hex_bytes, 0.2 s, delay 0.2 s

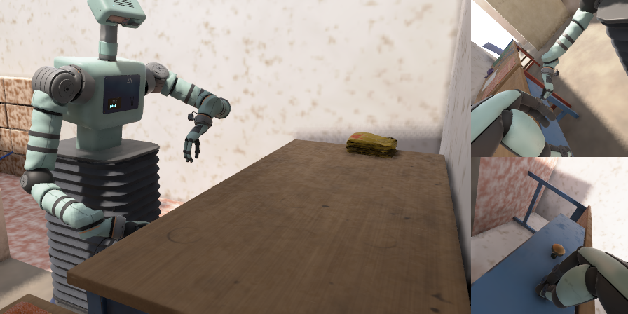R -198 502 982, 87 27 -41, 42 0 91, 0, tips 11 38 103, 17 36 103, 4 38 102. L -144 331 1286, 0 100 0, 40 0 92, 39, tips 13 -14 105, 18 -65 106, 4 -65 105. Base. Camera 1214, 0 25 97, 100 -1 0

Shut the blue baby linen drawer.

7F07FB826800800800FFF8008008008008008008008008008058007FE80080080085F800800800800800800800800800800800800
